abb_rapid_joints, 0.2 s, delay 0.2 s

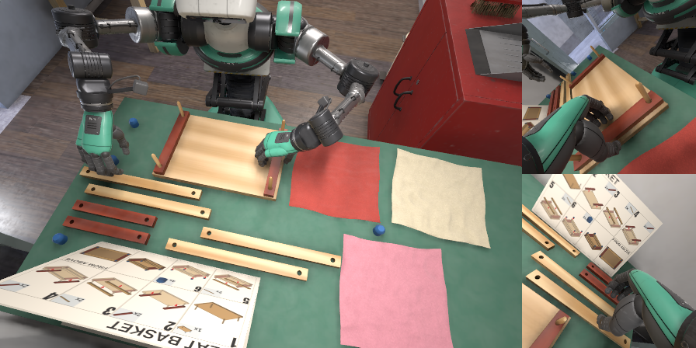R joints 145 39 -96 81 85 -79 45, 699 -175 935, -1 0 -100, 100 -3 -1, 40, tips 15 19 124, 21 74 125, 4 74 126, -12 75 122, -27 77 109. L joints 116 50 -69 79 121 -97 -65, 592 205 846, 0 0 -100, 22 98 0, 40, tips 15 -19 124, 21 -74 126, 4 -75 125, -13 -75 122, -28 -77 110. Torso joints 41. Base. Camera 1012 198 1511, -48 -4 -88, -10 99 1
T_ROB_R: MoveAbsJ [145.3,39.2,-96.3,81.3,84.9,-79.2,44.6], vmax, fine, tool0;
T_ROB_R: g_MoveTo 40.5;
T_ROB_R: Set_thumb [15.1,18.7,124.4];
T_ROB_R: Set_index [21.2,74.3,125.2];
T_ROB_R: Set_middle [4.2,74.2,125.6];
T_ROB_R: Set_ring [-12.3,74.8,122.0];
T_ROB_R: Set_little [-27.4,77.1,109.2];
T_ROB_L: MoveAbsJ [115.8,49.6,-68.7,79.2,121.1,-97.1,-65.2], vmax, fine, tool0;
T_ROB_L: g_MoveTo 40.4;
T_ROB_L: Set_thumb [14.8,-18.9,124.4];
T_ROB_L: Set_index [21.2,-74.0,125.6];
T_ROB_L: Set_middle [3.6,-74.6,125.4];
T_ROB_L: Set_ring [-12.6,-74.7,121.5];
T_ROB_L: Set_little [-27.5,-76.7,109.7];
Set_torso [41.4];
Set_base [0.0,0.0,0.0];

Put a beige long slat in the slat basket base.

T_ROB_R: g_MoveTo 40.2;
T_ROB_R: Set_thumb [15.0,19.0,124.3];
T_ROB_R: Set_index [21.2,75.0,125.2];
T_ROB_R: Set_middle [4.2,74.1,125.6];
T_ROB_R: Set_ring [-12.4,75.5,122.0];
T_ROB_R: Set_little [-27.3,77.7,109.2];
T_ROB_L: MoveAbsJ [119.3,47.2,-66.9,75.8,121.7,-101.2,-63.0], vmax, fine, tool0;
T_ROB_L: g_MoveTo 40.3;
T_ROB_L: Set_thumb [14.9,-18.1,124.5];
T_ROB_L: Set_index [21.3,-74.1,125.5];
T_ROB_L: Set_middle [3.6,-74.6,125.3];
T_ROB_L: Set_ring [-12.6,-74.8,121.5];
T_ROB_L: Set_little [-27.5,-76.9,109.7];
